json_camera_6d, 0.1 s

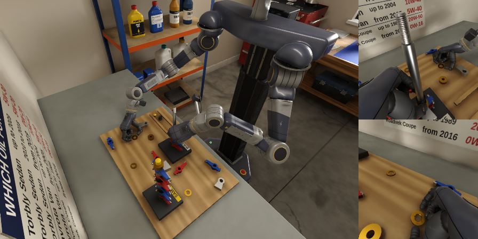R -233 100 1013, 33 85 41, -68 52 -52, 22, tips 17 21 106, 17 73 107, 6 43 74, -10 40 66, -22 39 59. L -19 67 873, -19 30 93, 92 -27 28, 7, tips 16 -32 124, 15 -62 125, 7 -45 62, -10 -43 56, -22 -42 51. Base. Camera 808, 1 -70 -72
{"right": {"position": [-0.233, 0.100, 1.013], "rotation": [0.657, 0.105, -0.746, -0.675, 0.522, -0.521], "gripper": 0.022, "thumb": [0.017, 0.021, 0.106], "index": [0.017, 0.073, 0.107], "middle": [0.006, 0.043, 0.074], "ring": [-0.010, 0.040, 0.066], "little": [-0.022, 0.039, 0.059]}, "left": {"position": [-0.019, 0.067, 0.873], "rotation": [-0.334, -0.915, 0.227, 0.923, -0.268, 0.277], "gripper": 0.007, "thumb": [0.016, -0.032, 0.124], "index": [0.015, -0.062, 0.125], "middle": [0.007, -0.045, 0.062], "ring": [-0.010, -0.043, 0.056], "little": [-0.022, -0.042, 0.051]}, "base": [0.000, 0.000, 0.000]}

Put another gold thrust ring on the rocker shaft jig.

{"right": {"position": [-0.233, 0.101, 1.014], "rotation": [0.658, 0.104, -0.746, -0.674, 0.523, -0.522], "gripper": 0.023, "thumb": [0.016, 0.021, 0.107], "index": [0.016, 0.074, 0.108], "middle": [0.006, 0.043, 0.074], "ring": [-0.010, 0.040, 0.066], "little": [-0.021, 0.039, 0.059]}, "left": {"position": [-0.020, 0.074, 0.880], "rotation": [-0.336, -0.914, 0.228, 0.922, -0.269, 0.278], "gripper": 0.000, "thumb": [0.017, -0.041, 0.121], "index": [0.017, -0.051, 0.122], "middle": [0.007, -0.045, 0.062], "ring": [-0.011, -0.044, 0.055], "little": [-0.021, -0.041, 0.051]}, "base": [0.000, 0.000, 0.000]}
